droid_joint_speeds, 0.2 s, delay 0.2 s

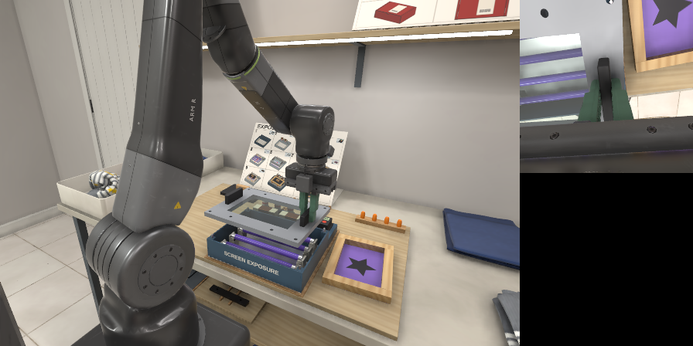R joints 11 23 105 -1 52 -7, 420 -136 960, -1 -1 -100, -6 -100 1, 12. Torso joints 449. Base. Camera -158 -326 1286, 82 46 -34, 49 -87 0

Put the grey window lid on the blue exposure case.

[0.01, 0.04, 0.04, -0.01, -0.10, -0.02, 1.00, 0.000, 0.000, 0.000, 0.00]
